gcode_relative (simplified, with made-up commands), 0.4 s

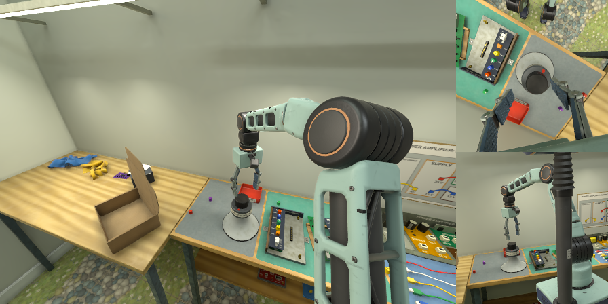R 551 94 220, 0 -1 -100, -47 88 0, 84. Camera 11 139 673, 88 4 -47, 5 -100 0

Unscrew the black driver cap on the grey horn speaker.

G91 G1 X0.5 Y10.8 Z-30.1 A0.0 B0.0 C0.2 S72.0
